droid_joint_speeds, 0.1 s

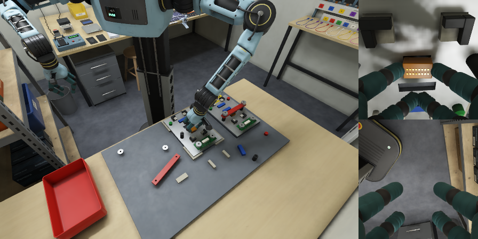R joints 64 72 -89 130 70 -82 113, 324 -256 193, -7 -6 -100, 61 -79 0, 31, tips 19 -23 131, 19 24 131, -19 24 131, -19 -23 131. L joints 62 81 -115 110 -96 42 -15, 266 329 52, -12 -25 -96, 77 -64 7, 24, tips 19 20 130, 19 -21 131, -19 -5 130, -19 5 130. Torso joints 868. Base. Camera 810 428 716, -64 -19 -75, -27 96 -1

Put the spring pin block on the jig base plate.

[0.00, 0.00, 0.00, 0.00, 0.00, 0.00, 0.00, 0.72, 0.000, 0.000, 0.000, 0.000, 0.000, 0.000, 0.000, 0.000, 0.000, 0.000, 0.000, 0.000, -0.01, -0.01, 0.00, -0.04, 0.02, -0.01, -0.03, 0.91, 0.000, 0.000, 0.000, 0.000, 0.000, 0.000, 0.000, 0.000, 0.000, 0.000, 0.000, 0.000, 0.000, 0.000, 0.000, 0.00]
